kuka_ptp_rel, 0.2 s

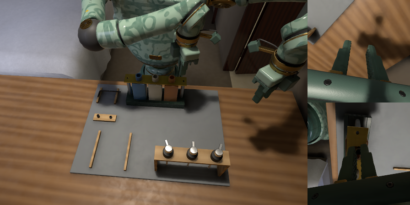R joints 96 -12 -75 91 136 -136 -140, 356 128 196, 1 -2 -100, 92 39 0, 9. L joints 141 66 -124 108 141 -109 111, 456 367 228, 0 0 -100, -62 78 0, 27. Torso joints 267. Base. Camera 853 119 695, -57 -11 -82, -17 99 -1

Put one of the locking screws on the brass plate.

R: PTP_REL {A1 -3.20, A2 -1.60, A3 -1.18, A4 -0.98, A5 -3.76, A6 0.42, A7 -1.24}
R: GRIP(0.0)
L: PTP_REL {A1 0.06, A2 0.11, A3 -0.01, A4 0.08, A5 0.00, A6 -0.05, A7 0.01}
